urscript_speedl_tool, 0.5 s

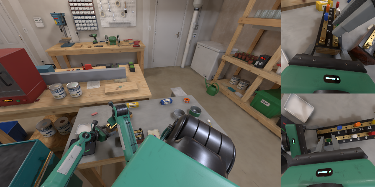R -191 640 497, -37 88 29, 61 -1 79, 25. L -219 699 484, 52 50 69, 79 1 -61, 75. Camera 727, 0 60 80, 100 0 0

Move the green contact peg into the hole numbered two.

speedl(in_tool([0.001, 0.001, -0.003, 0.03, 0.01, -0.06]), a=5) # right
rq_move(254) # right
speedl(in_tool([0.000, 0.000, 0.000, 0.00, 0.00, 0.00]), a=5) # left
rq_move(128) # left
